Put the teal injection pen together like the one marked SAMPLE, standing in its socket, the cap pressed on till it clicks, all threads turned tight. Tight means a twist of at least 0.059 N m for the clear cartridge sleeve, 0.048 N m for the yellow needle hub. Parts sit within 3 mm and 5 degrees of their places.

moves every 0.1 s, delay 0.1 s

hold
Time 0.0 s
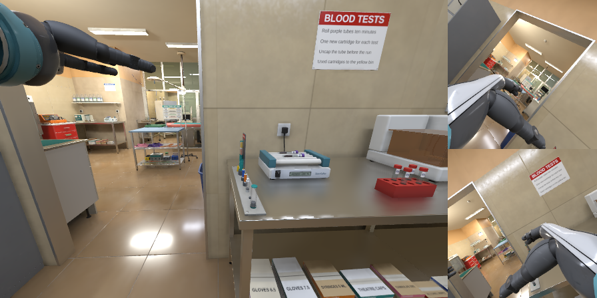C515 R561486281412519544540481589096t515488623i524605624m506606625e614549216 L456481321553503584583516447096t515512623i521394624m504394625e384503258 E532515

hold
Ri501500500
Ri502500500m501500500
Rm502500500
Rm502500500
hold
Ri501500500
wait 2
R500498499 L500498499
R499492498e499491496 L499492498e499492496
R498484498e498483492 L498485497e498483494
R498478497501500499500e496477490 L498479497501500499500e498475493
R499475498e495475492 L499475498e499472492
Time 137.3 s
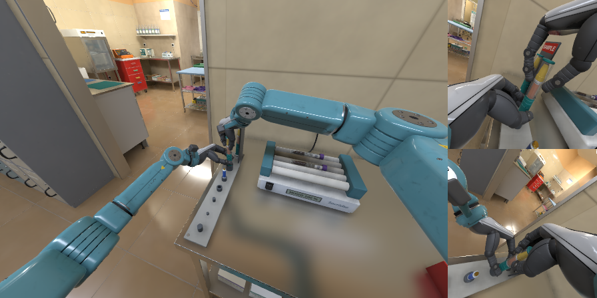C536 R503578364504600505459497591017t515530625i524561625m506562626e577537309 L504597364590542486484500401016t516469624i521440625m505436625e428582281 E490536

Rt500495499i500506500m500507499 Lt499505500i500493500m500495500
Rt500493500i500507500m500507500 Lt499507500i500491499m500495500
Rt500496500m500505500 Li500491499
Lt500503500i500496500
R500500500t500499500i500503500m500502500 L499500500t500502500i500497500m499497500
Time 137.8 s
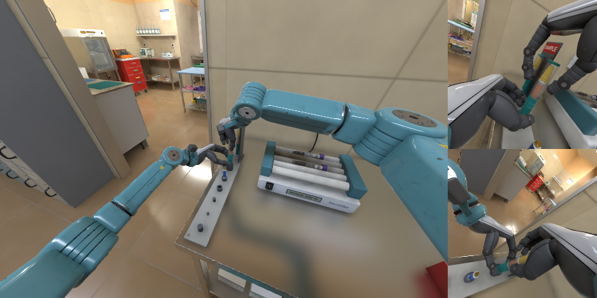C536 R503578364504600505459497591030t515524624i524569625m506569626e577537309 L504597364589542486484500401030t515476624i521430625m505431625e428582281 E490536

R500495500t500494500i500507500m500506500 L495498501t500507500i500493500m499492500
R500488500i500506500 L489494502t500503500i500497500m500496500
R500479500 L480489503t500508500i500493500m500493500
R501472498501500500500t500499500e500483498 L471485504t500511500i500490500m500490500
R504470492502499501500t500494500i500506500m500506500 L463481505t500516500i500485500m500485500
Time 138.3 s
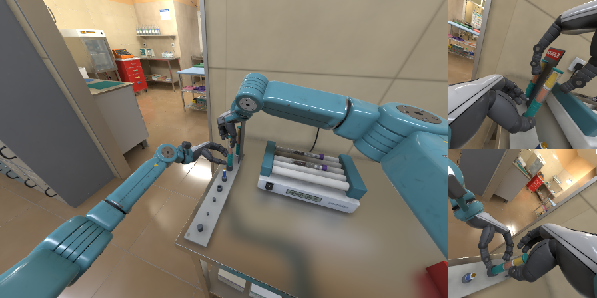C536 R503570364504600505459497591042t515518624i524575625m506575626e577533308 L496593366589542486484500401047t515484624i521422625m504422625e423581281 E490536

R509471485503498502500t500489500i500511500m500511500 L459477506t500517500i500484500m500484500
R516476474505498503500t500484500i500516500m500516500 L460476506
R521480464507497504500t500485500i500514500m500515500 L463478505i500494500
R524483458508496505500i500509500 L473484503
R525484458508496505500 L483490502
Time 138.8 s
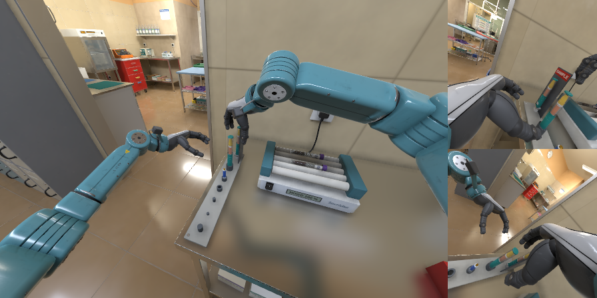C536 R511558349498599516455484588077t515501624i524593626m507593626e592530301 L477582369590542486484500401080t515501624i521406625m504406625e414574282 E490536

R523485461507497505500e537497476 L492496501
R519487466506497504500
R514491476504498503500
R509495485502499502500
R504498493
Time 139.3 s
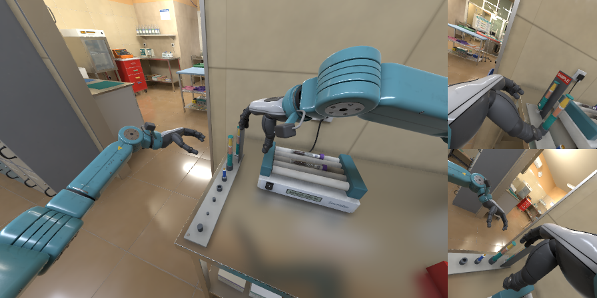C536 R519552334490596527453472584080t515499624i524594626m507595626e606530291 L474581369589542486484500401080t515501624i521406625m504406625e413574282 E490536

hold
hold
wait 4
R501500500
hold
hold
